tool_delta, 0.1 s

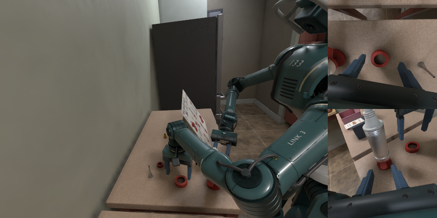R 200 471 573, -44 52 -73, -86 0 51, 42. L 12 488 510, -3 100 3, -93 -4 36, 79. Base. Camera 555, -4 36 93, 100 10 0

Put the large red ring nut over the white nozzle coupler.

R494500503500501500500 L486495520504502471500 B500500500
